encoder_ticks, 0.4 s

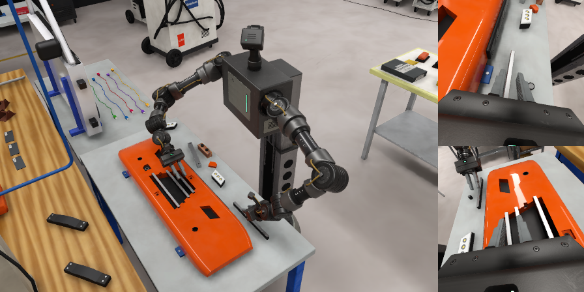R joints 63 20 -78 91 -44 7 -127, 492 76 137, -10 83 -55, 99 13 1, 24. L joints 56 85 -109 116 -18 22 -152, 284 345 51, 10 -77 -63, -99 -13 0, 24. Torso joints 811. Base. Camera 850 1315 1344, -32 -71 -63, -89 45 -4
2764,2279,1159,3085,1542,2131,603,24,2689,3015,805,3371,1847,2298,322,24,811,0,0,2048

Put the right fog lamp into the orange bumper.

2689,2330,1143,3259,1569,1999,632,24,2690,3015,805,3372,1847,2297,322,24,811,0,0,2048
